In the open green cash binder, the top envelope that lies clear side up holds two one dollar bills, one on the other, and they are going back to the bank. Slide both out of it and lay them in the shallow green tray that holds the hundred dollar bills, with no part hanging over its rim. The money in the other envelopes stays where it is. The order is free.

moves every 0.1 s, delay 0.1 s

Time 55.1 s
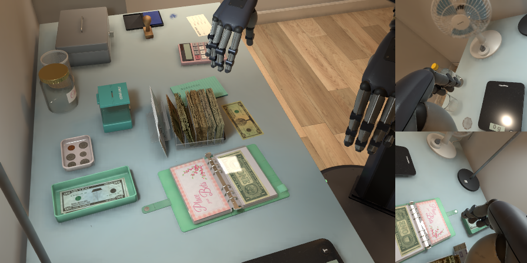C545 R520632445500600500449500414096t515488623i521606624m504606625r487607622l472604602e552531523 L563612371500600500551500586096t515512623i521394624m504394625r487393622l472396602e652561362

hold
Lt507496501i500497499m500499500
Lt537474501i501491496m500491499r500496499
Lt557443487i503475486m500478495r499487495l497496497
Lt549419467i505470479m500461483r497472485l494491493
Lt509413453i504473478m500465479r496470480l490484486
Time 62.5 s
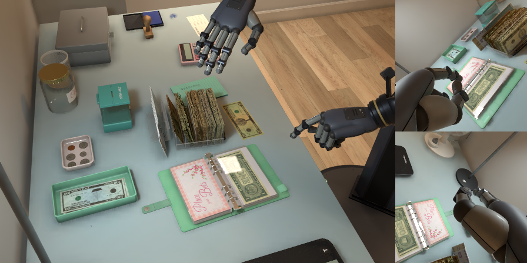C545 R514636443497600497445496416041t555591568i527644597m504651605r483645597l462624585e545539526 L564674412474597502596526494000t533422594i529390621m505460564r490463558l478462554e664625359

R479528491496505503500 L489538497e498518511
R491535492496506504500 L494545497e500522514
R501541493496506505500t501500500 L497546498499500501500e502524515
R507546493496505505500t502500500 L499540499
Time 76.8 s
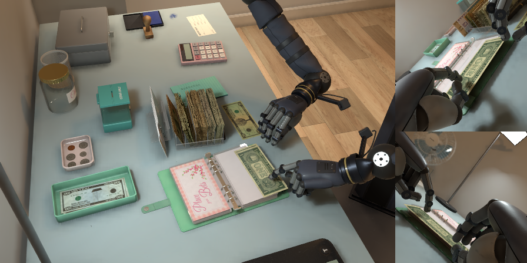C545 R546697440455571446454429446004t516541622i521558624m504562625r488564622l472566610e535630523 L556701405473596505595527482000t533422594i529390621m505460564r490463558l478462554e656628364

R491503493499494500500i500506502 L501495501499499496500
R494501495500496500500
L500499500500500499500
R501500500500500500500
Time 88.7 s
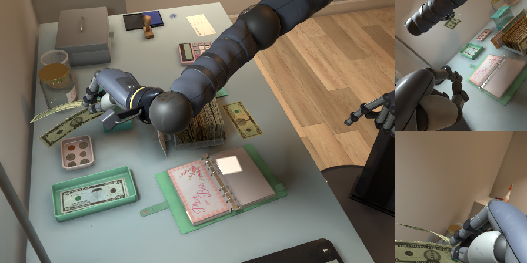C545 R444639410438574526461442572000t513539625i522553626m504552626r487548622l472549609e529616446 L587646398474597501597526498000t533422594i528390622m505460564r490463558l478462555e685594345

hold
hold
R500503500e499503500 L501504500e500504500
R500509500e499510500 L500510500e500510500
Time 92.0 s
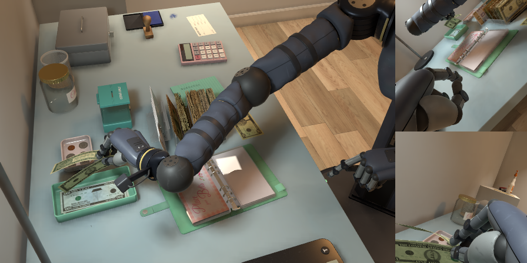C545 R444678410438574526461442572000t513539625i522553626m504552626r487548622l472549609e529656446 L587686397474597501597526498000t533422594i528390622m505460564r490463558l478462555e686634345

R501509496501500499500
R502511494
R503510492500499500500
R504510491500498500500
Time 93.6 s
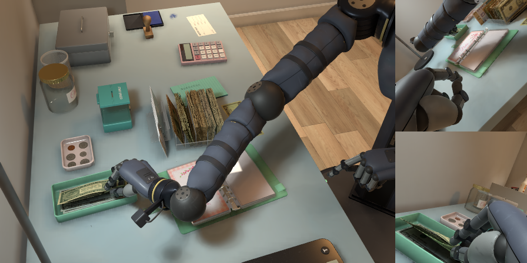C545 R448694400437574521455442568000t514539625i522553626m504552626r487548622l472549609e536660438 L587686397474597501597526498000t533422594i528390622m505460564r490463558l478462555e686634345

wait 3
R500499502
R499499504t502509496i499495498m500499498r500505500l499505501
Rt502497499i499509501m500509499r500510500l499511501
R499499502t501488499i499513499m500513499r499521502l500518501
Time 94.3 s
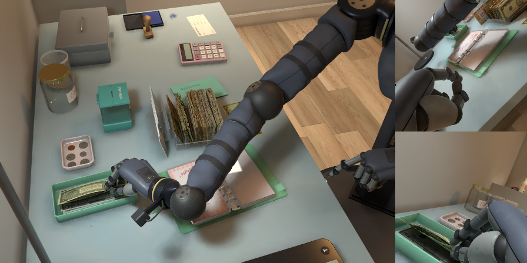C545 R448694401437574521455442568000t514539625i522553626m504553626r487550622l472552609e536660439 L587686397474597501597526498000t533422594i528390622m505460564r490463558l478462555e686634345

R500498501t501485500i499516500m500514500r500516500l500513500
R500497501t500490500i500509499r501508499
R500497500m500503500r501502498l501505499
R500496500
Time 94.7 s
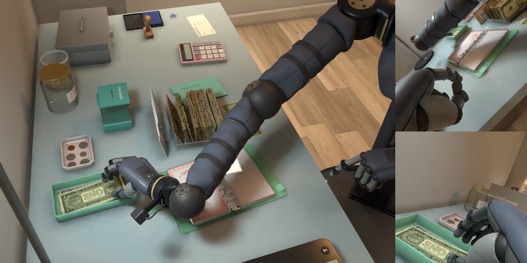C545 R447693401437574521455442568027t515526624i521568626m504568625r488567622l472567610e535661440 L587686397474597501597526498000t533422594i528390622m505460564r490463558l478462555e686634345

R501493499
R502491498
R504488497500500501500
R505487497
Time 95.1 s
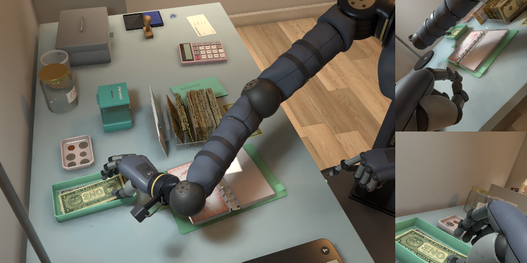C545 R448690401437574521455442568027t515526624i521568626m504568625r488568621l473571609e534660441 L587686397474597501597526498000t533422594i528390622m505460564r490463558l478462555e686634345

R508486498500499500500
R512485499
R518485502500497500500
R523485503500496500500
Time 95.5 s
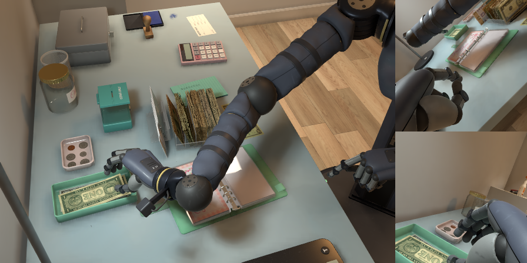C545 R452684400436574520454442567027t515526624i521568626m504568625r488568621l473571609e531662447 L587686397474597501597526498000t533422594i528390622m505460564r490463558l478462555e686634345

R529484505500495500500
R533483507500494500500
R535484507500494500500e499517522
R534485507500494500500e514531512
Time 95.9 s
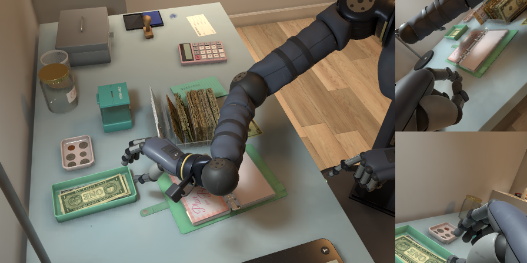C545 R467676402434574513448442563027t515526624i521568626m504568625r488568621l473571609e529668458 L587686397474597501597526498000t533422594i528390622m505460564r490463558l478462555e686634345

R532487507501494500500e522537506
R528489507501495500500e522531503 L501500500
R521491506500497500500e517521501
R511495503500499500500e509510499
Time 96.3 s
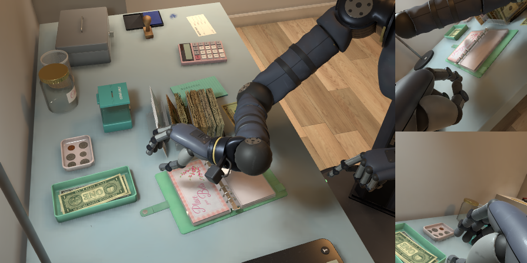C545 R478671404433574508443442558027t515526624i521568626m504568625r488568621l473571609e537680460 L588686397474597501597526498000t533422594i528390622m505460564r490463558l478462555e686634345

hold
R500501500
hold
hold
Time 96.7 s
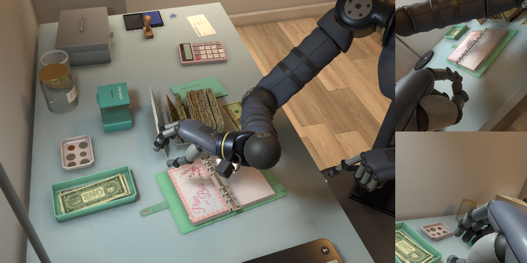C545 R480670405433574508443442558027t515526624i521568626m504568625r488568621l473571609e538681460 L587686397474597501597526498000t533422594i528390622m505460564r490463558l478462555e686634345

hold
hold
hold
hold
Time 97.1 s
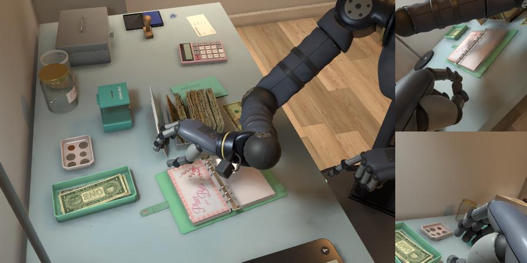C545 R480670405433574508443442558027t515526624i521568626m504568625r488568621l473571609e538681460 L587686397474597501597526498000t533422594i528390622m505460564r490463558l478462555e686634345

hold
hold
hold
hold
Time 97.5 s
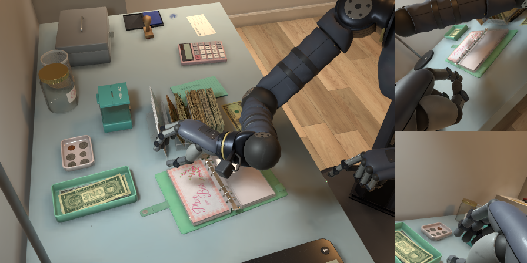C545 R480670405433574508443442558027t515526624i521568626m504568625r488568621l473571609e538681460 L588686398474597501597526498000t533422594i528390622m505460564r490463558l478462555e686634345

done
